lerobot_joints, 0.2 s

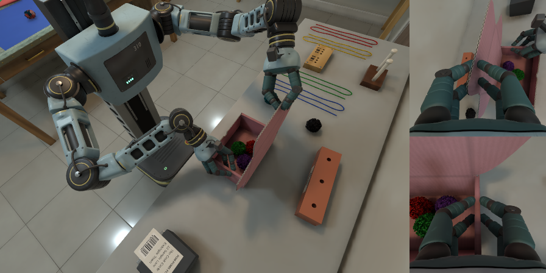R joints 66 35 -68 108 29 -84 155, 599 -108 68, 75 -1 -67, -1 -100 1, 5, tips 19 -11 131, 19 10 131, -19 10 131, -19 -11 131. L joints 86 21 -46 67 -102 79 -136, 656 54 268, 46 -60 -65, -88 -23 -41, 0, tips 19 6 131, 19 -10 131, -19 -8 132, -19 7 131. Torso joints 552. Base. Camera 719 -317 688, -35 37 -86, 80 59 -7
{"right_j1.pos": 66.4, "right_j2.pos": 34.8, "right_j3.pos": -67.8, "right_j4.pos": 108.5, "right_j5.pos": 29.3, "right_j6.pos": -83.8, "right_j7.pos": 155.3, "right_grip.pos": 4, "right_thumb_x.pos": 18.6, "right_thumb_y.pos": -10.8, "right_thumb_z.pos": 130.8, "right_index_x.pos": 18.6, "right_index_y.pos": 10.2, "right_index_z.pos": 130.6, "right_middle_x.pos": -18.6, "right_middle_y.pos": 9.8, "right_middle_z.pos": 131.3, "right_ring_x.pos": -18.6, "right_ring_y.pos": -10.9, "right_ring_z.pos": 130.9, "left_j1.pos": 86.0, "left_j2.pos": 20.9, "left_j3.pos": -45.8, "left_j4.pos": 67.0, "left_j5.pos": -101.9, "left_j6.pos": 78.8, "left_j7.pos": -136.0, "left_grip.pos": 0, "left_thumb_x.pos": 18.6, "left_thumb_y.pos": 5.8, "left_thumb_z.pos": 130.6, "left_index_x.pos": 18.6, "left_index_y.pos": -9.9, "left_index_z.pos": 130.9, "left_middle_x.pos": -18.6, "left_middle_y.pos": -7.9, "left_middle_z.pos": 131.7, "left_ring_x.pos": -18.6, "left_ring_y.pos": 7.0, "left_ring_z.pos": 131.1, "t1.pos": 551.7, "forward.pos": 0.0, "left.pos": 0.0, "turn_left.pos": 0.0}

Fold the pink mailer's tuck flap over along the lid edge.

{"right_j1.pos": 66.4, "right_j2.pos": 34.7, "right_j3.pos": -67.8, "right_j4.pos": 108.4, "right_j5.pos": 29.3, "right_j6.pos": -83.8, "right_j7.pos": 155.3, "right_grip.pos": 0, "right_thumb_x.pos": 18.6, "right_thumb_y.pos": -1.9, "right_thumb_z.pos": 127.1, "right_index_x.pos": 18.6, "right_index_y.pos": -1.8, "right_index_z.pos": 125.1, "right_middle_x.pos": -18.6, "right_middle_y.pos": -4.5, "right_middle_z.pos": 124.8, "right_ring_x.pos": -18.6, "right_ring_y.pos": 1.9, "right_ring_z.pos": 124.7, "left_j1.pos": 80.3, "left_j2.pos": 26.6, "left_j3.pos": -45.0, "left_j4.pos": 79.4, "left_j5.pos": -103.6, "left_j6.pos": 72.8, "left_j7.pos": -140.2, "left_grip.pos": 0, "left_thumb_x.pos": 18.6, "left_thumb_y.pos": -2.0, "left_thumb_z.pos": 127.2, "left_index_x.pos": 18.6, "left_index_y.pos": 1.0, "left_index_z.pos": 126.0, "left_middle_x.pos": -18.6, "left_middle_y.pos": 6.8, "left_middle_z.pos": 125.1, "left_ring_x.pos": -18.6, "left_ring_y.pos": -6.9, "left_ring_z.pos": 124.7, "t1.pos": 551.6, "forward.pos": 0.0, "left.pos": -0.1, "turn_left.pos": 0.0}
